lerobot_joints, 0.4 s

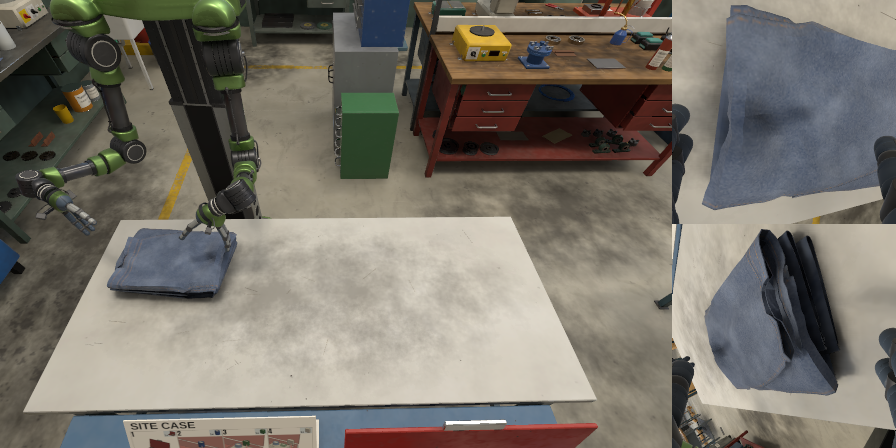R joints 30 4 103 87 -98 106, 511 -229 192, 28 65 -70, -28 -65 -71, 126, tips 0 -75 145, 12 74 147, -12 74 146. L joints 16 9 108 65 -103 102, 542 192 191, 23 -33 -92, 7 -93 36, 126, tips 0 76 146, 12 -74 147, -12 -74 147. Torso joints 687. Base. Camera 1207 673 1114, -64 -4 -76, -7 100 1
{"right_j1.pos": 29.9, "right_j2.pos": 3.6, "right_j3.pos": 103.2, "right_j4.pos": 87.4, "right_j5.pos": -97.7, "right_j6.pos": 106.3, "right_grip.pos": 100, "right_thumb_x.pos": 0.0, "right_thumb_y.pos": -75.4, "right_thumb_z.pos": 145.2, "right_index_x.pos": 11.5, "right_index_y.pos": 74.5, "right_index_z.pos": 146.6, "right_middle_x.pos": -11.5, "right_middle_y.pos": 73.9, "right_middle_z.pos": 146.4, "left_j1.pos": 15.5, "left_j2.pos": 9.4, "left_j3.pos": 108.4, "left_j4.pos": 65.0, "left_j5.pos": -103.4, "left_j6.pos": 102.2, "left_grip.pos": 100, "left_thumb_x.pos": 0.0, "left_thumb_y.pos": 75.6, "left_thumb_z.pos": 145.8, "left_index_x.pos": 11.5, "left_index_y.pos": -74.0, "left_index_z.pos": 146.6, "left_middle_x.pos": -11.5, "left_middle_y.pos": -74.2, "left_middle_z.pos": 146.9, "t1.pos": 687.2, "forward.pos": 0.0, "left.pos": 0.0, "turn_left.pos": 0.0}

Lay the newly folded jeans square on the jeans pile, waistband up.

{"right_j1.pos": 32.7, "right_j2.pos": 3.8, "right_j3.pos": 108.4, "right_j4.pos": 87.9, "right_j5.pos": -97.9, "right_j6.pos": 111.9, "right_grip.pos": 100, "right_thumb_x.pos": 0.0, "right_thumb_y.pos": -74.8, "right_thumb_z.pos": 145.1, "right_index_x.pos": 11.5, "right_index_y.pos": 73.7, "right_index_z.pos": 146.7, "right_middle_x.pos": -11.5, "right_middle_y.pos": 74.3, "right_middle_z.pos": 146.3, "left_j1.pos": 5.1, "left_j2.pos": 11.1, "left_j3.pos": 117.9, "left_j4.pos": 53.7, "left_j5.pos": -103.6, "left_j6.pos": 105.7, "left_grip.pos": 100, "left_thumb_x.pos": 0.0, "left_thumb_y.pos": 75.6, "left_thumb_z.pos": 145.9, "left_index_x.pos": 11.5, "left_index_y.pos": -73.8, "left_index_z.pos": 146.9, "left_middle_x.pos": -11.5, "left_middle_y.pos": -74.1, "left_middle_z.pos": 147.0, "t1.pos": 687.2, "forward.pos": 0.0, "left.pos": 0.0, "turn_left.pos": 0.0}
